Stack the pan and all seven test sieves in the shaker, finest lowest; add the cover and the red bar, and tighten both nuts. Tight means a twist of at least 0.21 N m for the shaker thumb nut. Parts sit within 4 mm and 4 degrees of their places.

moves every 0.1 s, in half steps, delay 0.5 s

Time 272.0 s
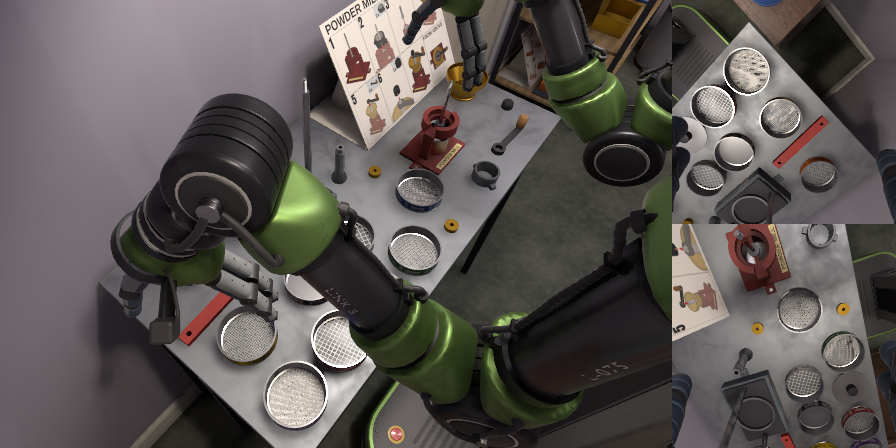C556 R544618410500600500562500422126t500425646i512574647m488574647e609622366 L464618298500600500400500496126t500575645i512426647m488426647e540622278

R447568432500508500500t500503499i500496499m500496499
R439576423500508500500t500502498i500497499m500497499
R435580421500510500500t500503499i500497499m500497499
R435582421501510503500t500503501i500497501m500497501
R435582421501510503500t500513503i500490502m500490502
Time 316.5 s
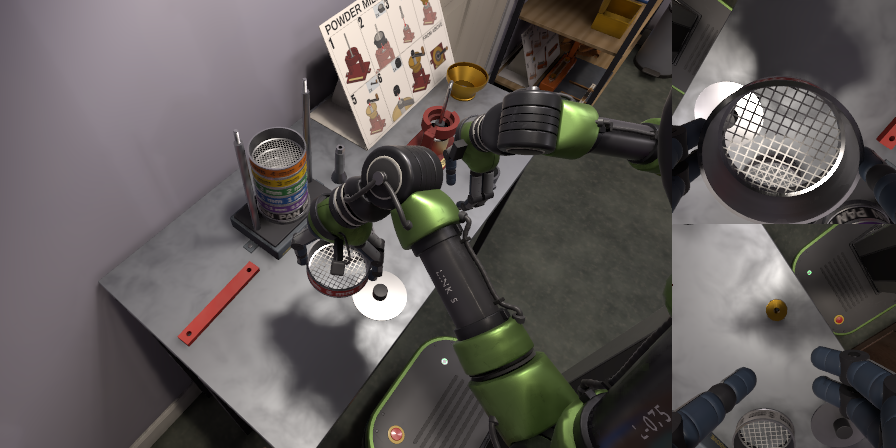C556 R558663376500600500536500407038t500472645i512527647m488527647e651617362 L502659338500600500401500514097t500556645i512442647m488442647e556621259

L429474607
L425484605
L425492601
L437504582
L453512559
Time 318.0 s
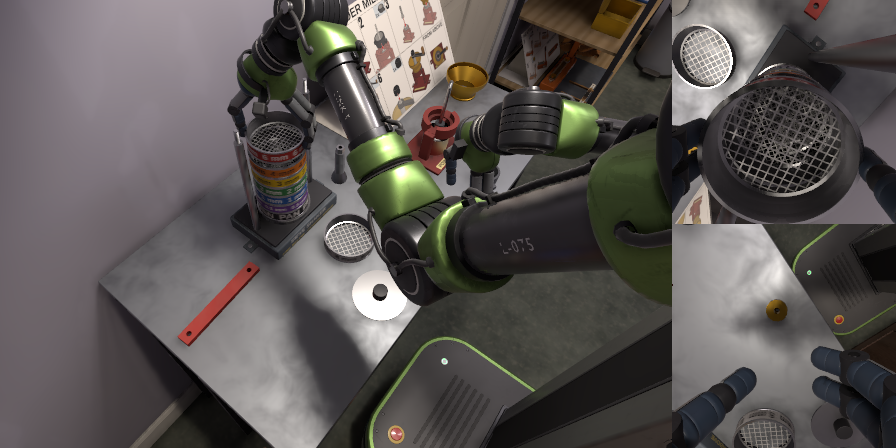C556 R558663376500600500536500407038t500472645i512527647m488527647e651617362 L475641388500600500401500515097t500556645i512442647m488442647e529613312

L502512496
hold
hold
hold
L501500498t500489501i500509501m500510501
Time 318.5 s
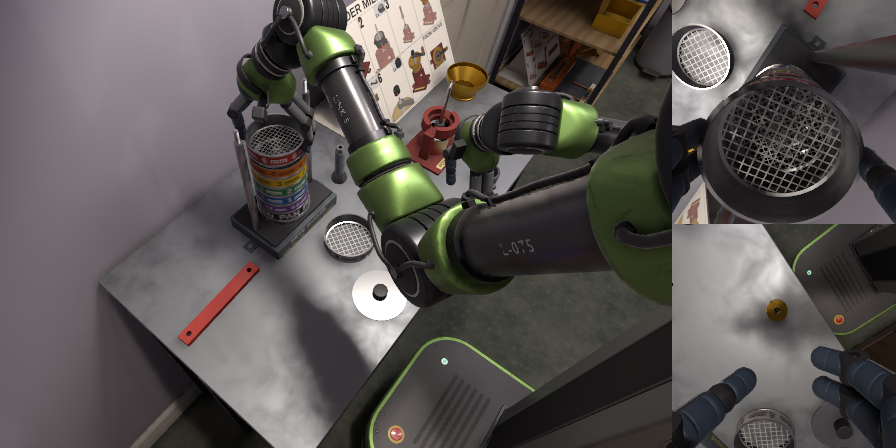C556 R558663376500600500536500407038t500472645i512527647m488527647e651617362 L474643388500600500401500515097t500556645i512442647m488442647e530613312

L501498498t500499500i500500501m500500501
Lt500502500i500498500m500498500
Lt500503500i500497500m500497500
L501496498t500504500i500497500m500497500
L501492498t500506500i500495500m500495500
L502474496i500497500m500497500
L505454494i500499500m500499500
L520448479m500501500
L539456459
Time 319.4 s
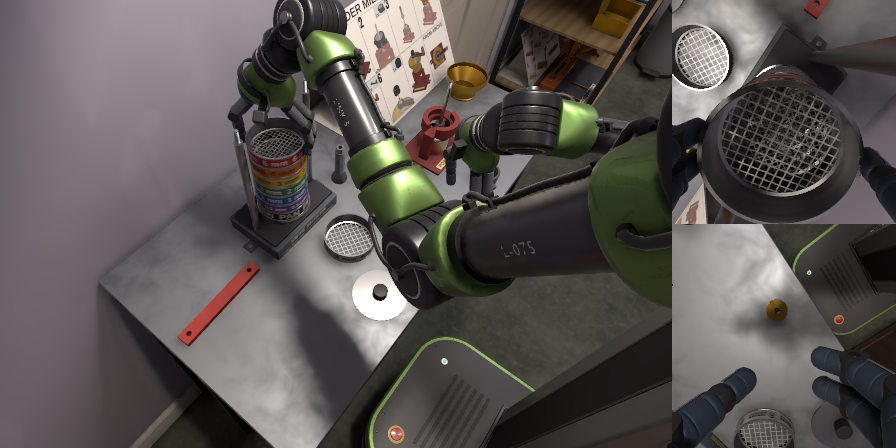C556 R558663376500600500536500407038t500472645i512527647m488527647e651617362 L474645388500600500401500515101t500558645i512440647m488440647e530613311

L563474436
L578490419
L589506411
L593522413
L589546424
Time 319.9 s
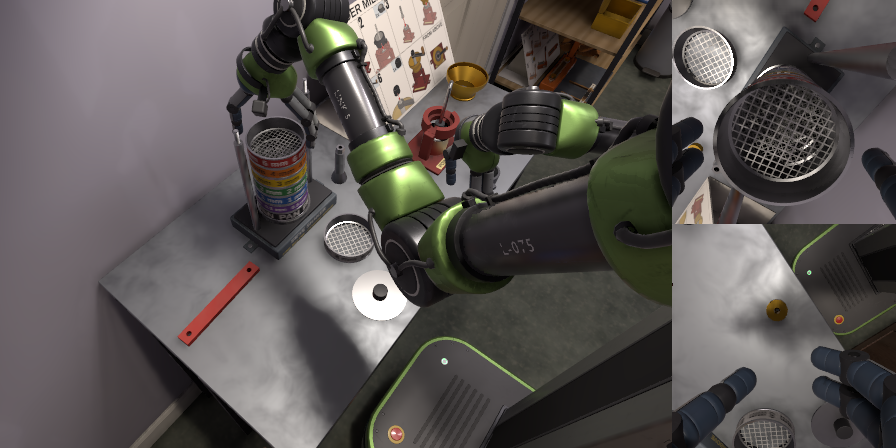C556 R558663376500600500536500407038t500472645i512527647m488527647e651617362 L475638387500600500401500515111t500564645i512436647m488436647e530613312

L582568441
L568592465
L552608487
L535618507
L523622521500498500500
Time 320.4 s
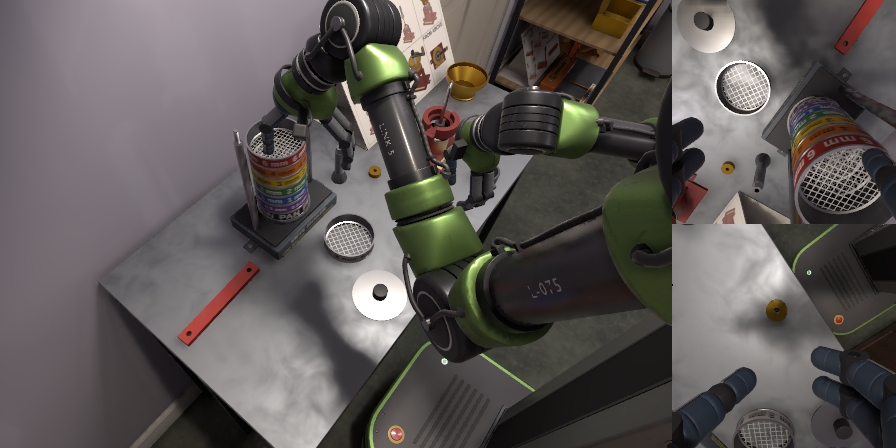C556 R558663376500600500536500407038t500472645i512527647m488527647e651617362 L490636372500600501401500515111t500565645i512436647m488436647e539620296

L517622529
L514618530
L511600526
L508576520
L505544512
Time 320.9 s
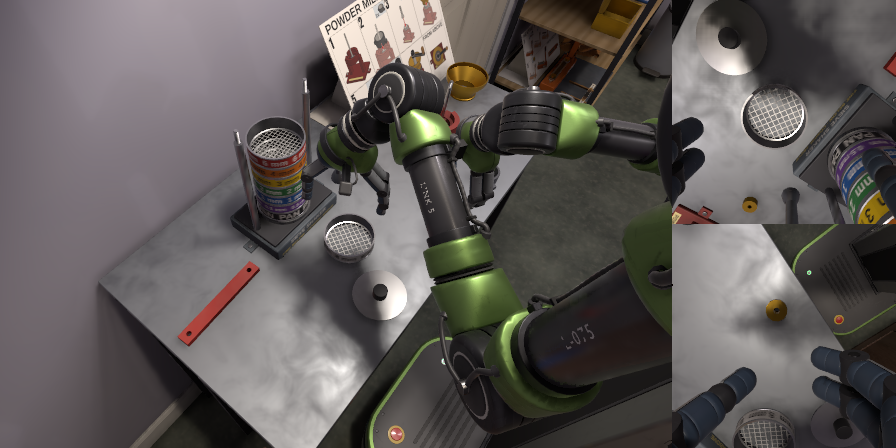C556 R558663376500600500536500407038t500472645i512527647m488527647e651617362 L506657364500600500401500515111t500565645i512436647m488436647e547622281

hold
L503504499
hold
hold
hold
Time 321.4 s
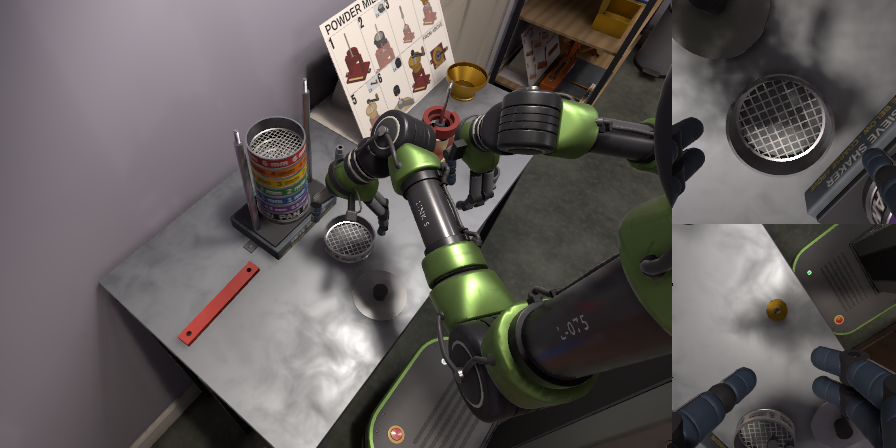C556 R558663376500600500536500407038t500472645i512527647m488527647e651617362 L508681370500600500401500514111t500565645i512436647m488436647e546622284

hold
L501518498
L501538498
L501552498
L501554498t500495500i500503500m500504500
L501540498i500504500m500505500
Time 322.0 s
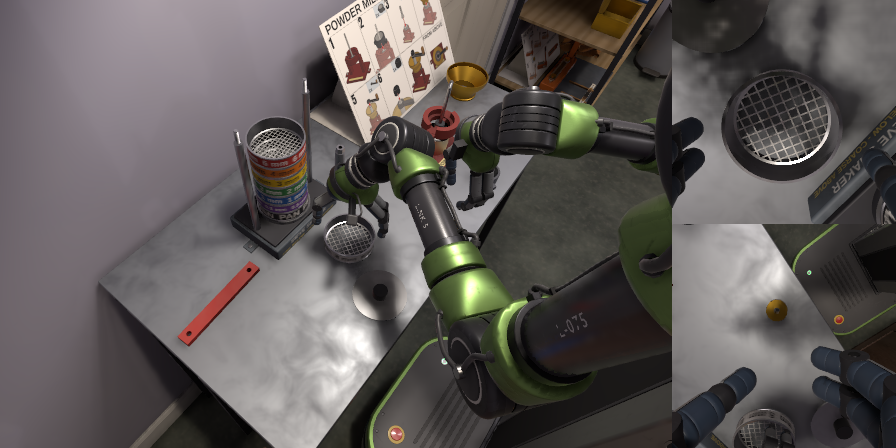C556 R558663376500600500536500407038t500472645i512527647m488527647e651617362 L509684371500600500401500514111t500565645i512436647m488436647e546622284

L501524498t500495500i500504500
Lt500495500i500504500m500505500
Lt500495500i500504500m500499500
Lt500499500i500504500m500499500
L501496498t500495501m500504501
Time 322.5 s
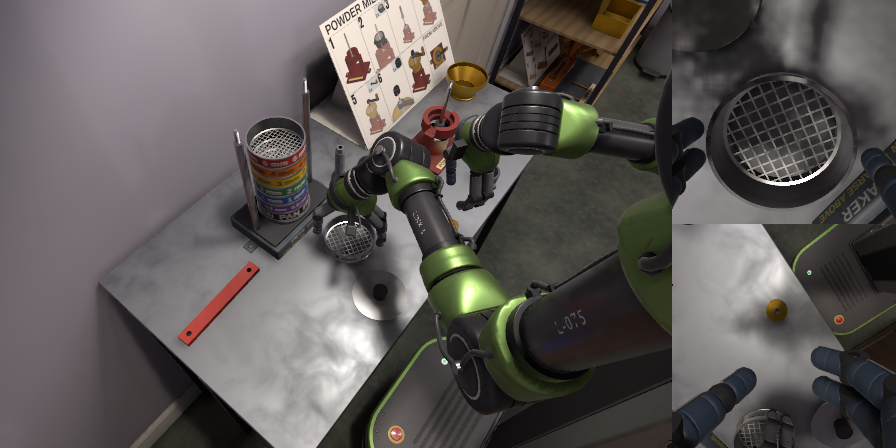C556 R558663376500600500536500407038t500472645i512527647m488527647e651617362 L509691371500600500401500514110t500564645i512437647m488437647e546622285

L501474498t500487501i500509501m500511501
L501446498t500478501i500515502m500518502
L501410498t500477500i500517502m500518501
L502384496t500477500i500519501m500519501
L504370493
L505366491
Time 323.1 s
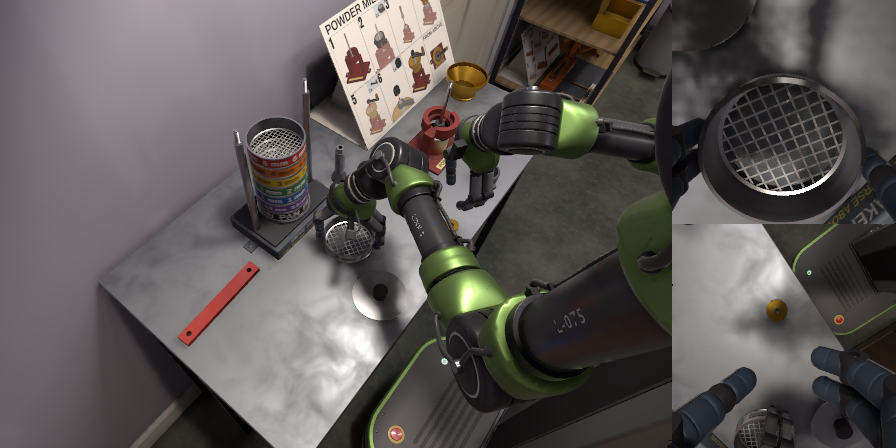C556 R558663376500600500536500407038t500472645i512527647m488527647e651617362 L509694371500600500401500514100t500558645i512441647m488441647e546622286

L505366487
L503366486
L494368490
L479372498
L453388516
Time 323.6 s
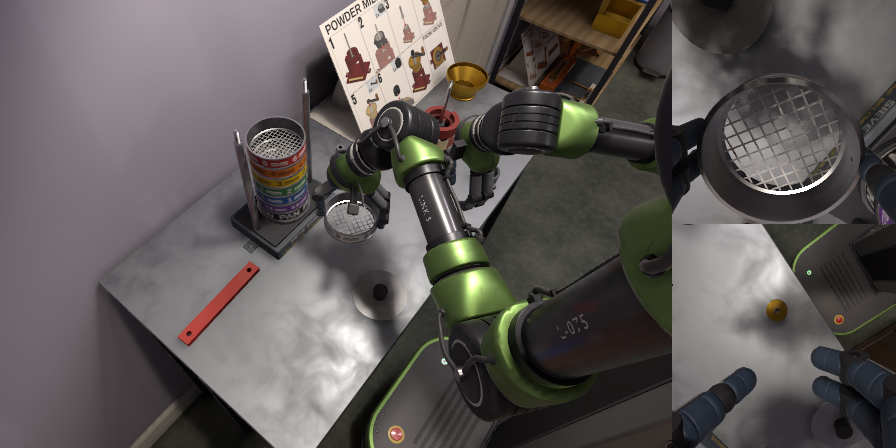C556 R558663376500600500536500407038t500472645i512527647m488527647e651617362 L509673370500600501401500514097t500556645i512442647m488442647e546622284

L428408535498502499500
L406434550
L394458560
L390478564
L393490564
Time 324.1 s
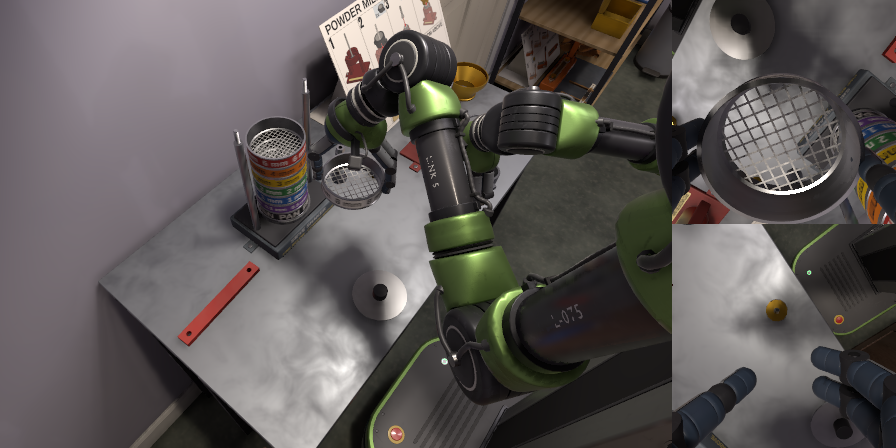C556 R558663376500600500536500407038t500472645i512527647m488527647e651617362 L508646369500600501401500514097t500556645i512442647m488442647e545622288

L411504553
L435512538
L465512520
L487506507
hold
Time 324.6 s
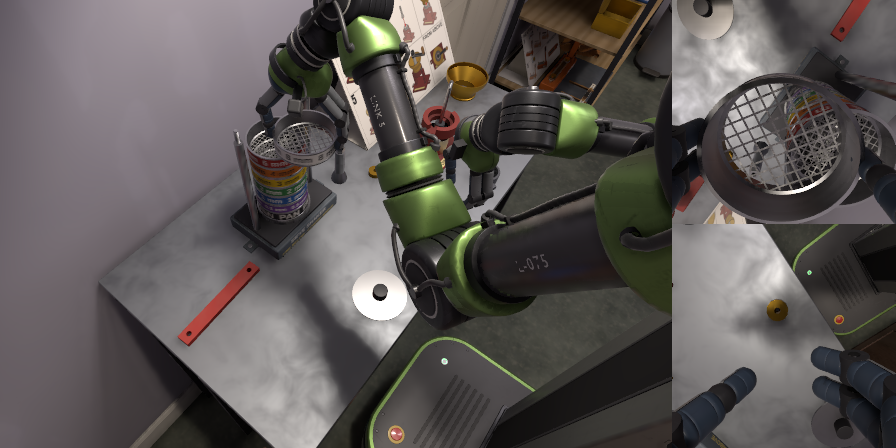C556 R558663376500600500536500407038t500472645i512527647m488527647e651617362 L486633381501600499401501515097t500556645i512442647m488442647e535616306

hold
hold
L500504500502502501500
L500508500
L500512500
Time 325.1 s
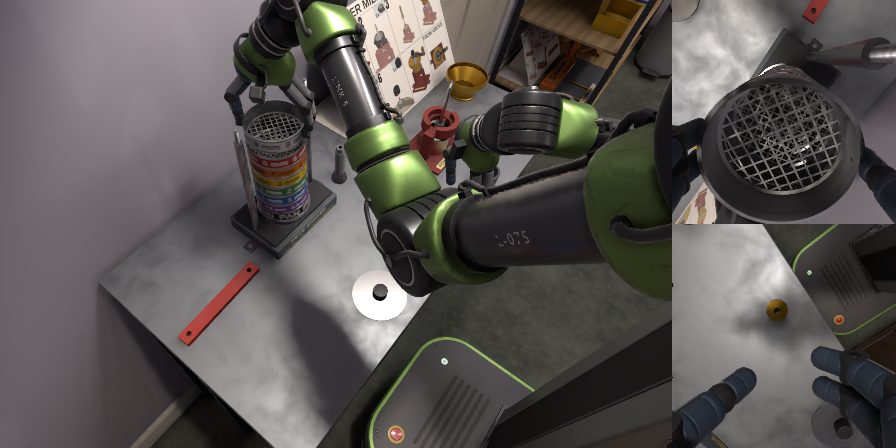C556 R558663376500600500536500407038t500472645i512527647m488527647e651617362 L475635388501600500401501515097t500556645i512442647m488442647e528612314

L501512498
L501514498
L502512496
hold
L501502498
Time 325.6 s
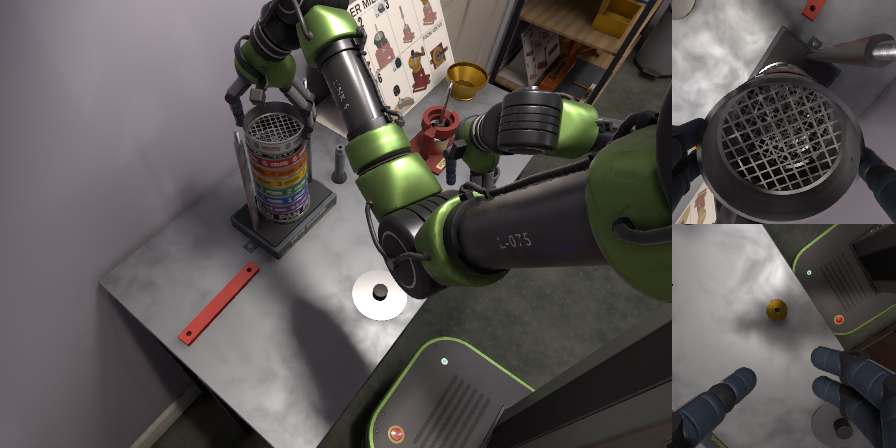C556 R558663376500600500536500407038t500472645i512527647m488527647e651617362 L475636388500600500401500515097t500556645i512442647m488442647e529612314

hold
hold
L501500498t500483500i500514501m500514501
L501498498t500494501i500505501m500505501
Lt500501500i500499500m500499500
Lt500502500i500498500m500498500
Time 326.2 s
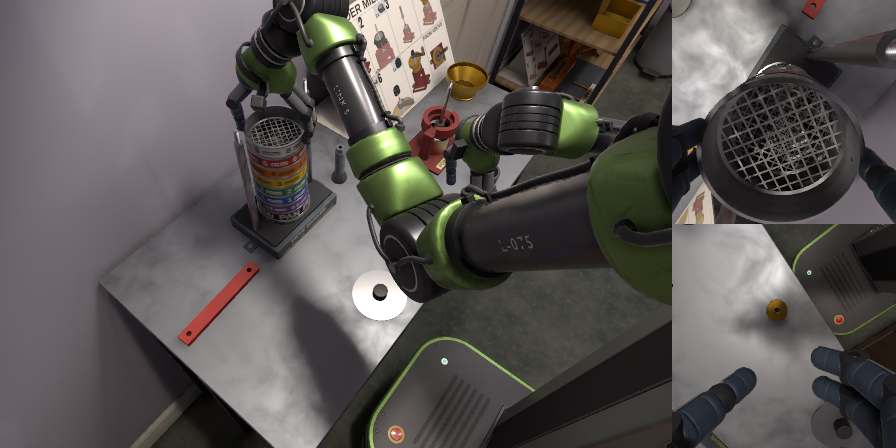C556 R558663376500600500536500407038t500472645i512527647m488527647e651617362 L475638388500600500401500515097t500556645i512442647m488442647e529612313

L501496498t500503500i500497500m500497500
R500500496 L501492498t500504500i500496500m500496500
R490504488 L502472496t500507500i500495500m500495500
R480512478 L504452493t500495500i500504500m500504500
R470518466 L516436479t500488500i500512500m500512500
R465522459 L530434459t500488500i500512500m500512500
R459524454 L549456431t500488500i500512500m500511500
R454528449 L560486407t500488500i500512500m500512500
R450530445 L553518394498502499500t500488500i500512500m500512500
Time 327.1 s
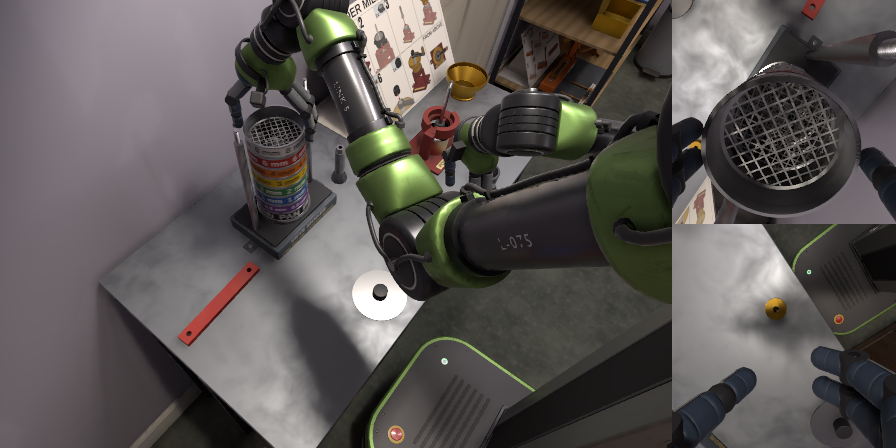C556 R557664375500600500536500407038t500472645i512527647m488527647e650617363 L475636388500600501401500515110t500563645i512436647m488436647e529612314

R449530442 L537540391498506499500t500488500i500512500m500512500
R446530443 L505564399498508499500t500489500i500512500m500512500
R446530443 L477580414498510499500t500495500i500512500m500512500
R447532445498502499500 L453590430498510499500t500495500i500505500m500505500
R449532446 L441594444500512500500i500505500m500505500
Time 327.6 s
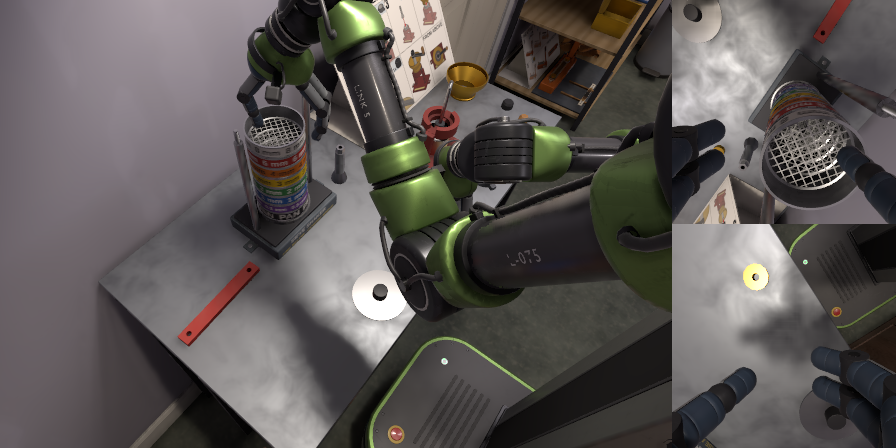C556 R548670366500600500536500407038t500472645i512527647m488527647e641620365 L483627376499600501401499515074t500544646i512453647m488453647e532615308

R449532446 L435594451500512500500t500494499i500503499m500503499
R452530446 L433594452502512501500t500499500i500502500m500503500
R456526450 L432594453501512503500i500501500
R460524455 L432594453501512503500
R467520463 L431594455499512502500
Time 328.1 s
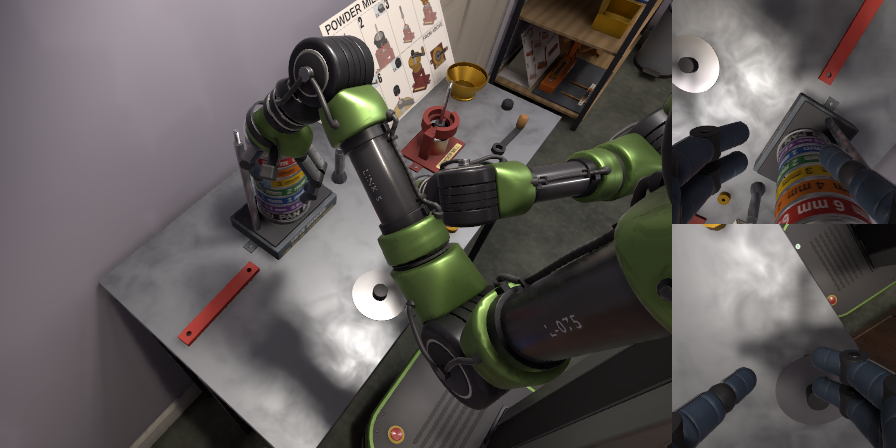C556 R537677354500600500536500407038t500472645i512527647m488527647e626622364 L480642357500600500402500522048t500533646i512468647m488467647e540621288

R475516471 L429594454501512503500
R484510483 L431594455501512503500
L433592456501512503500
L444576464501510503500
L456556472
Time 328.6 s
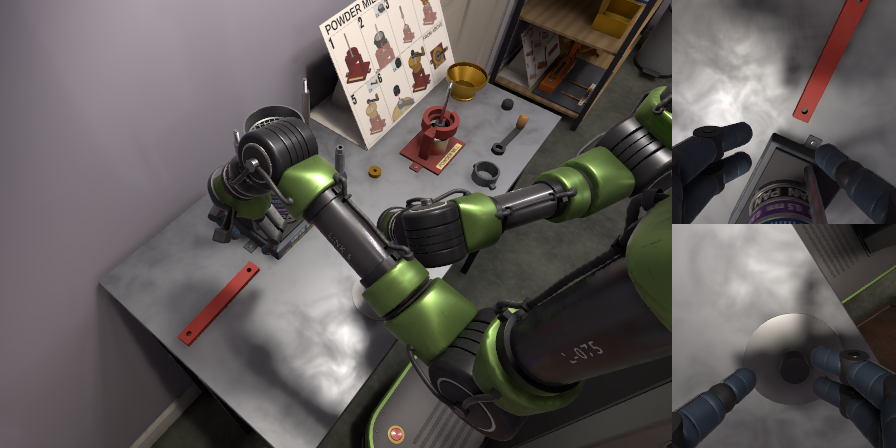C556 R526683343500600500535500406038t500472645i512527647m488527647e613623359 L465663346501600500405501531044t500531646i512470647m488470647e542622282

L477532484499504502500
L491514491
hold
hold
L502498501
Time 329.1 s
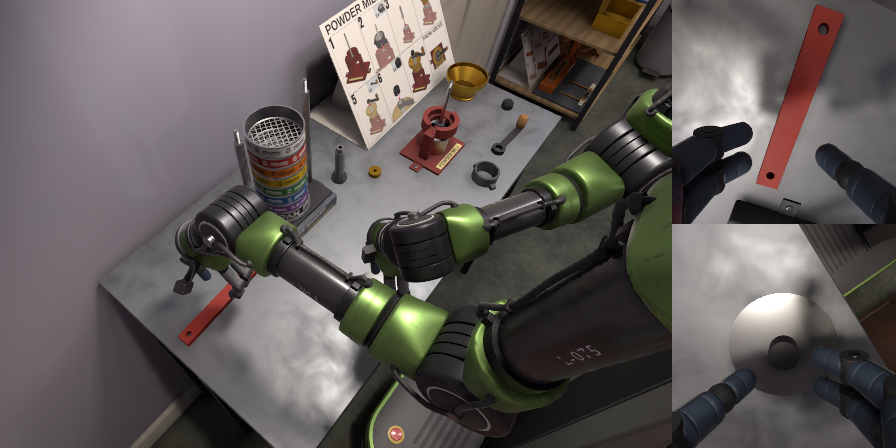C556 R523685340500600500535500406038t500472645i512527647m488527647e608622357 L450683337500600500408500539044t500531646i512470647m488470647e538622282

hold
hold
L504498502
R504498500
L504496502
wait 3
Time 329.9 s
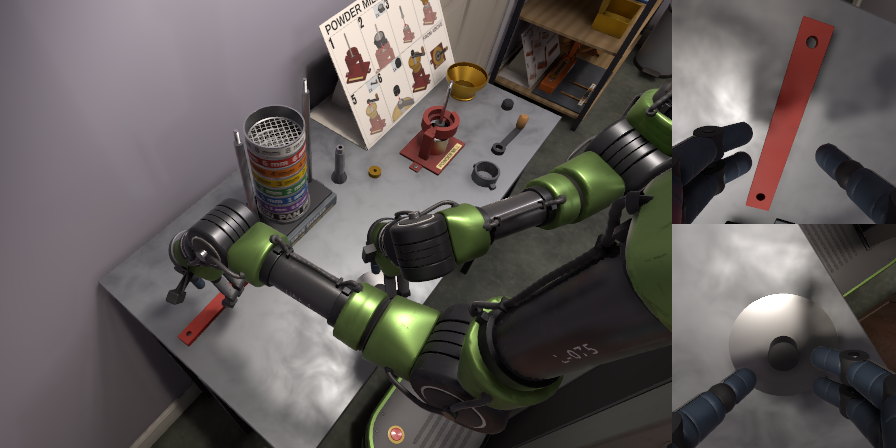C556 R523685340500600500535500406038t500472645i512527647m488527647e609622357 L448686336500600500408500540044t500531646i512470647m488470647e536622283

R502518501
R502536501
R502548501
R503546499t500504500i500496500m500496500
R503534499t500505500i500495500m500495500
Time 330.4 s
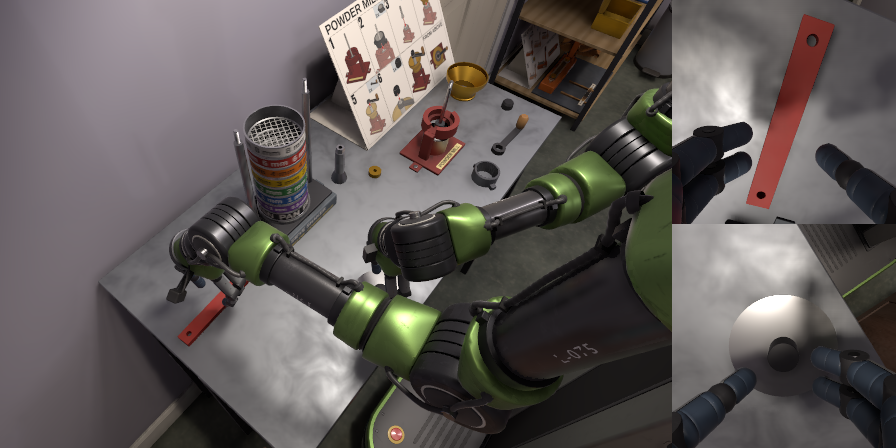C556 R523685340500600500535500406038t500472645i512527647m488527647e609622357 L448686336500600500408500540044t500531646i512470647m488470647e537622283

R503520499t500505500i500495500m500495500
Rt500505500i500495500m500495500
Rt500505500i500495500m500495500
Rt500505500i500495500m500495500
Rt500499500i500495500m500495500
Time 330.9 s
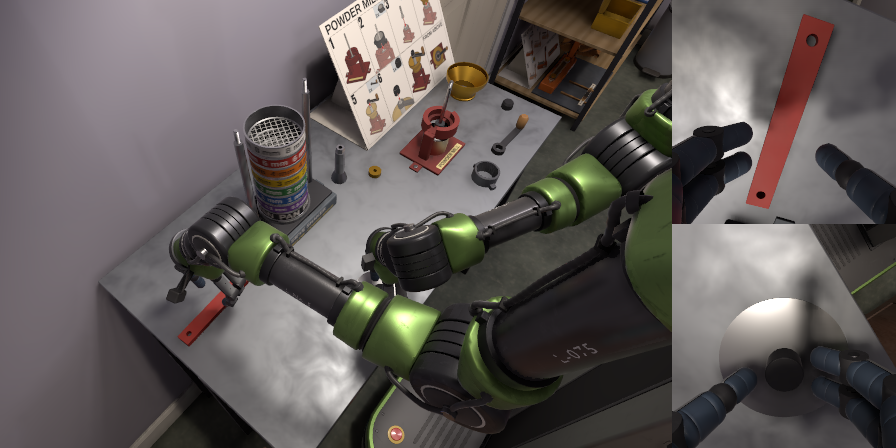C556 R523693340500600500535500406035t500473645i512526647m488526647e608622357 L448686336500600500408500540044t500531646i512470647m488470647e536622283

Ri500495500m500499500
R502496501t500504499i500497499m500497499
R502476501t500514495i500494497m500493497
R502448501t500520492i500490495m500487495
R502414501t500515494i500491496m500489496
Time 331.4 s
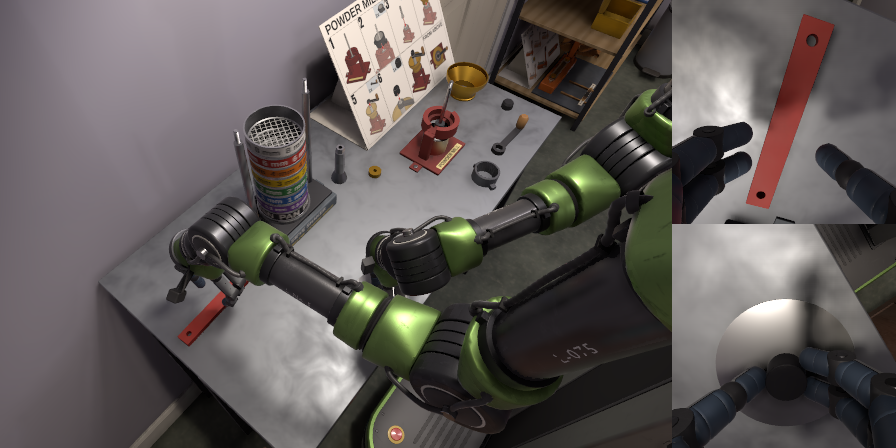C556 R523695340500600500535500406023t500480646i512519647m488519647e608622357 L448686336500600500408500540044t500531646i512470647m488470647e536622283

R500390504i500490496m500488495
R497378514t500514495i500488496m500486495
R492376525t500516494i500486495m500485494
R485380537t500517493m500484494
R480384546
R478388556
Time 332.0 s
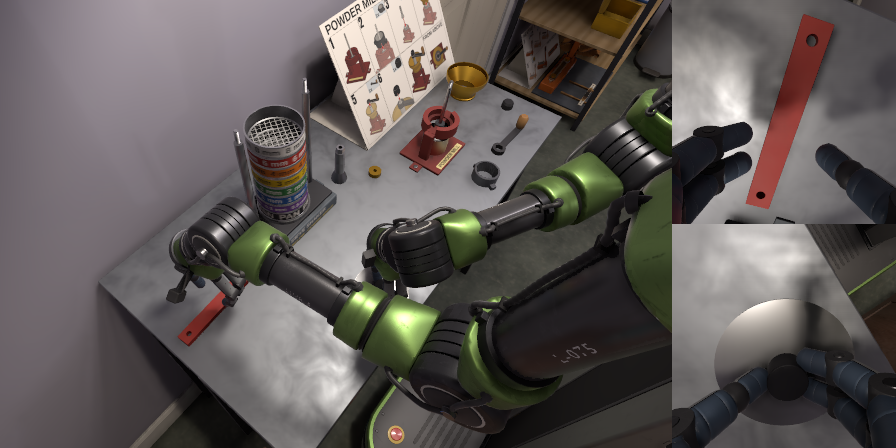C556 R523687340500600500535500406018t500482644i512517646m488518647e609622357 L448686336500600500408500540044t500531646i512470647m488470647e536622283

R475390561
R468394567
R460400569502498501500
R449410573
R439420574
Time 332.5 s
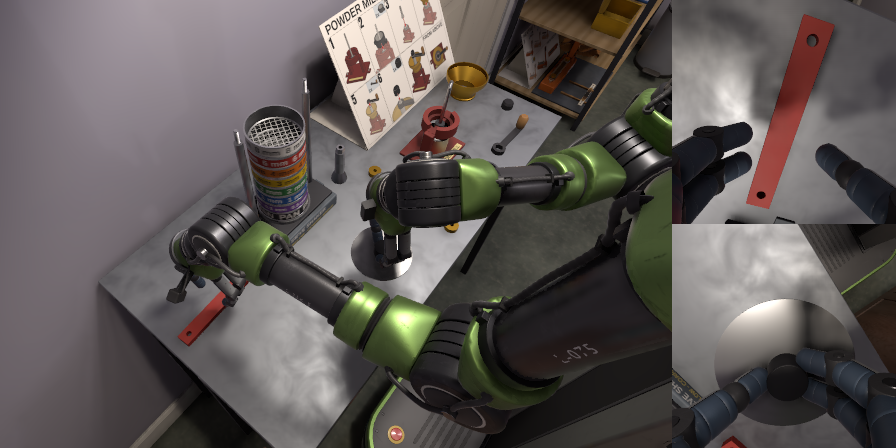C556 R521663345500600499535499406018t500482644i512517646m488518646e607622357 L448686336500600500408500540044t500531646i512470647m488470647e536622283

R425432574
R417446574
R406460573
R400474570
R397484568
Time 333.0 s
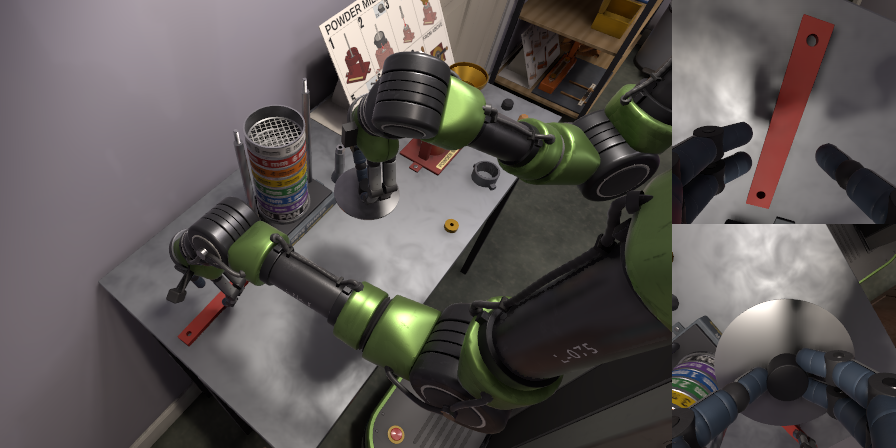C556 R512638361500600499536500407018t500482644i512517646m488518646e595620357 L448686336500600500408500540044t500531646i512470647m488470647e537622283

R399494565
R417506551
R440514537
R467512519
R489506508
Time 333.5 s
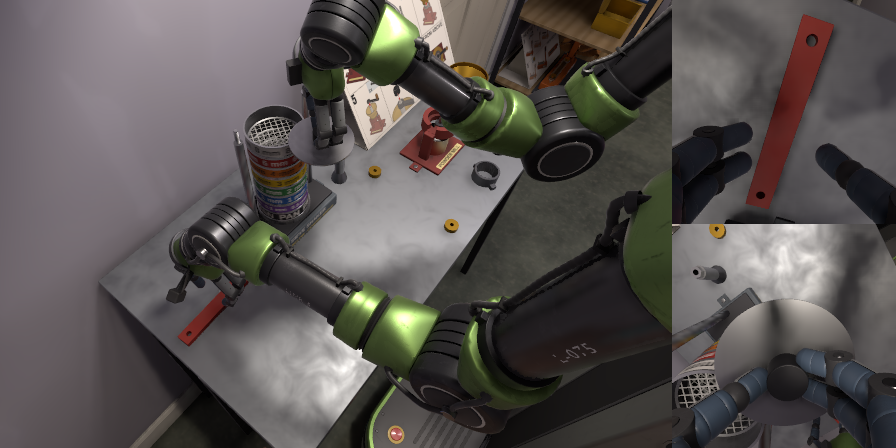C556 R495628375500600500536499407018t500482644i512517646m488518646e575613361 L448686336500600500408500540044t500531646i512470647m488470647e537622283

hold
hold
hold
R502502501 L502522501
R501508503 L502544501
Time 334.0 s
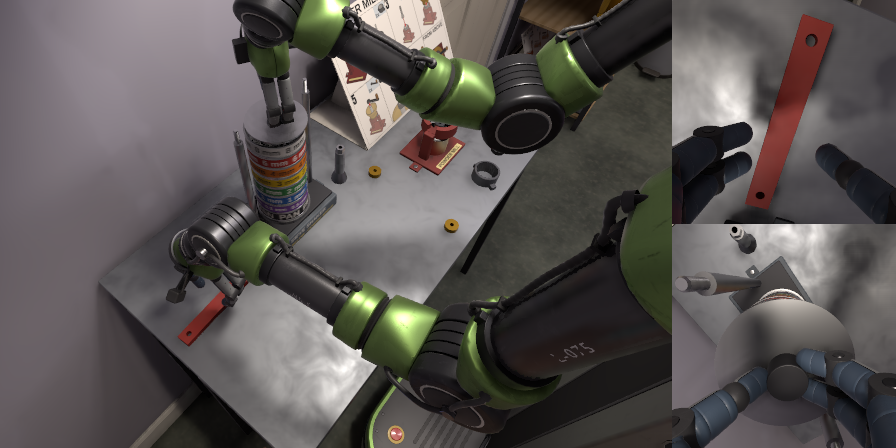C556 R476628387501600500536499407018t500482644i512517646m488518646e562605365 L448686336500600500408500540044t500531646i512470647m488470647e537622282

R501512503 L503556499
R504514502 L503552499t500496500i500504500m500505500
R504512500 L504538500t500495500i500505500
R504512500 L504522500t500495500i500505500m500505500
L504508500502500501500t500495500i500505500m500505500
